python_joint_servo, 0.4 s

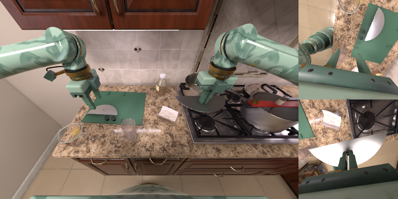R joints 94 51 -77 115 142 -127 -71, 401 -226 303, 0 0 -100, 1 -100 0, 7. L joints 102 52 -88 115 139 -118 13, 399 224 298, 0 0 -100, 100 -2 0, 50. Torso joints 466. Base. Head 0 45. Camera 111 -1 596, 71 0 -71, 0 -100 0
right.servo_j([1.637, 0.893, -1.350, 2.005, 2.473, -2.220, -1.238])
right.gripper.move(0.007)
left.servo_j([1.773, 0.905, -1.538, 2.012, 2.424, -2.061, 0.224])
left.gripper.move(0.050)
torso.move(0.466)
base.move(0.000, 0.000, 0.000)
head.move(0.001, 0.785)

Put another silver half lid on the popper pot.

right.servo_j([1.638, 0.891, -1.351, 2.002, 2.474, -2.221, -1.238])
right.gripper.move(0.000)
left.servo_j([1.697, 0.909, -1.568, 1.908, 2.297, -1.983, 0.310])
left.gripper.move(0.053)
